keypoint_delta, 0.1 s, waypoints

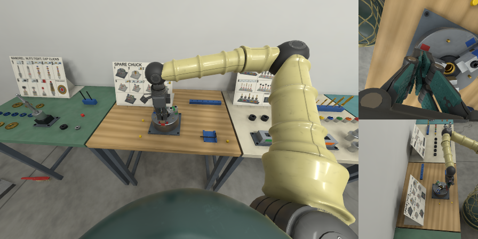R -90 436 461, 0 100 1, -5 -1 100, 3. Base. Head -15 45. Camera 1427, 0 71 71, 100 0 0

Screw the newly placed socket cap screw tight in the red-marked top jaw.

R499500500491500508512500493 B500500500 E505498
